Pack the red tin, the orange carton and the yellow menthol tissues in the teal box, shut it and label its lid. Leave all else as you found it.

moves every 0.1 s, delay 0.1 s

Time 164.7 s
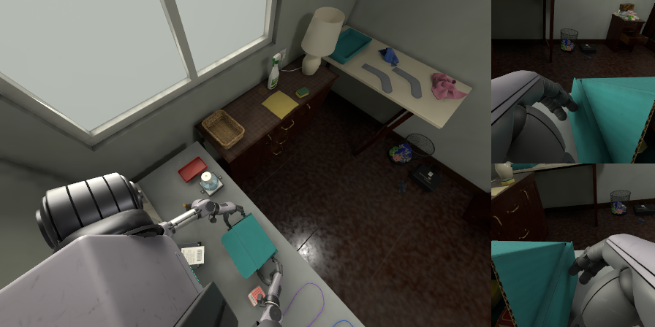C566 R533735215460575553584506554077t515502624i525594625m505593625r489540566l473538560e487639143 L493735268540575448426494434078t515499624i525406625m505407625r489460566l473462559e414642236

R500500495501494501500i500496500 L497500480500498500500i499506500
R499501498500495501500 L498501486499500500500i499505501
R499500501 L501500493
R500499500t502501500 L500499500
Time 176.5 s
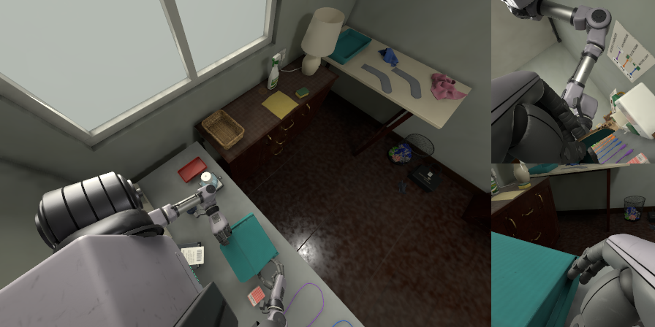C566 R533728215457574551579503561074t515501625i524588626m505593625r489540566l473538560e487638139 L483707242543557430470582549000t514463623i521448625m505447624r488457555l472459551e415645251

Ri500496501 L499498500489501514500
Ri500497500 L499498501489501514500
L500497501490500513500t503482493i499507497m500508497
Ri500498500 L499498501493500509500
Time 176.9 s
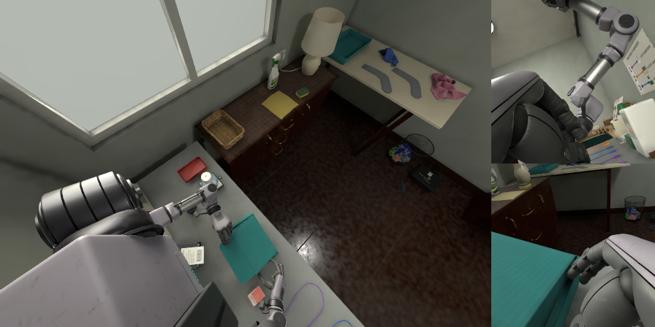C566 R533728215457574551579503561074t515501625i524589626m505593625r489540566l473538560e487638139 L484706242532552421455582535000t513463623i521450624m505446625r488457555l472459551e417646252

Ri500498500
Ri500498500
Ri500499500 L498500500
Lt504484494i500504498m500507497
R497504499i500499501 Lt504488496i500502499m500506498
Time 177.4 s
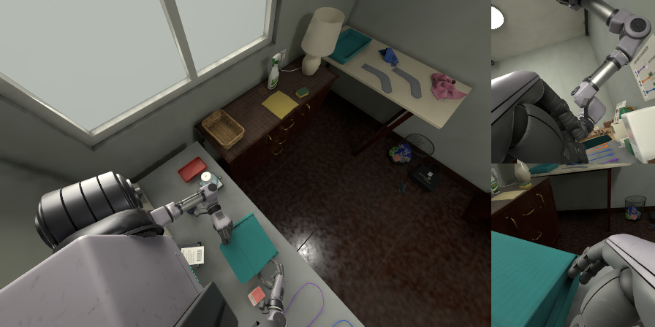C566 R533728214457574551579504562075t515501625i524590625m505593625r489540566l473538560e487638139 L484705242530550419451581531000t513463623i521450624m505446625r488457555l472459551e418646253

R497503499i500499501 Lt504491497i500501499m500504498
R497501500i500500501 L498502500502500500500t504493498i500500499m500503499
R497499501 L497504500502500499500t503494498i500499500
R497497501 L496505499502500498500t503495499i500499501m500502500r500500501
